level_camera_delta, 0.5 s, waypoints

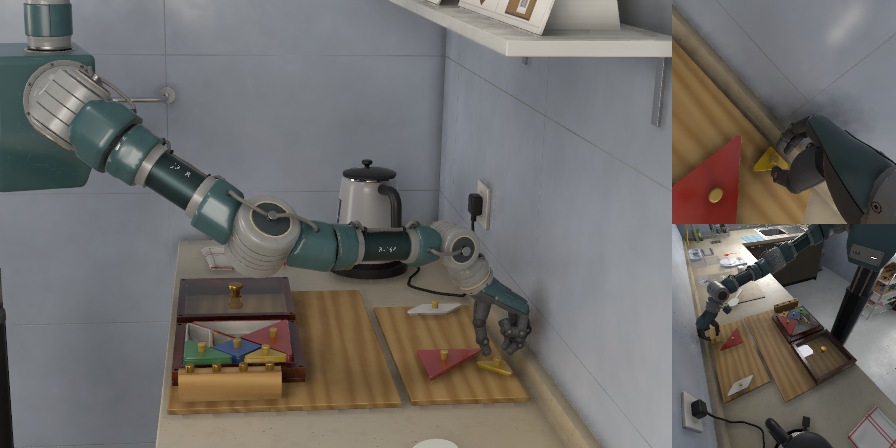R 286 690 1693, 0 100 0, 93 0 36, 26, tips 15 27 124, 24 67 125, 6 67 125, -10 40 66, -22 39 59. Base. Camera 744, 0 27 96, 100 -2 0

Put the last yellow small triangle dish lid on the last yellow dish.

R500520499500499499499t500500500i500500500m500500500r500500500l500500500 B500500500
